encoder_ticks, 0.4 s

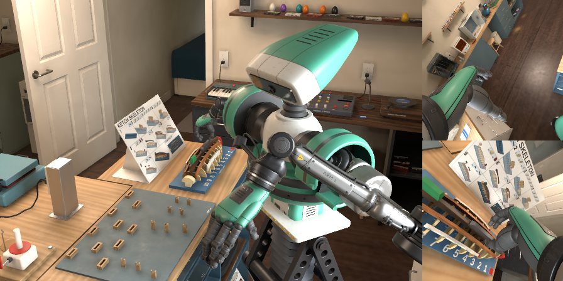R joints -48 32 88 64 65 -57 -51, -107 -825 154, -20 -18 -96, 73 -68 -3, 31, tips 15 24 125, 24 70 125, 6 70 125, -10 41 62, -21 39 57. L joints 48 88 -13 128 83 -94 46, 370 335 486, -1 0 -100, -99 -16 1, 96, tips 15 12 123, 21 -106 124, 4 -106 125, -12 -107 122, -28 -104 102. Torso joints 444. Base. Camera 740 1032 1074, -39 -82 -42, -90 43 -1
1498,2409,3049,2777,2785,1400,1468,31,15,24,125,24,70,125,6,70,125,-10,41,62,-21,39,57,2594,3044,1901,3502,2990,979,2566,96,15,12,123,21,-106,124,4,-106,125,-12,-107,122,-28,-104,102,444,0,0,2048

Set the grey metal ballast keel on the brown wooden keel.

1474,2334,3162,2917,2768,1277,1484,31,15,23,125,24,69,125,6,70,125,-10,40,66,-21,39,60,2590,3049,1900,3504,2991,985,2568,96,15,12,123,21,-106,124,4,-106,125,-12,-107,122,-28,-104,102,445,0,0,2048
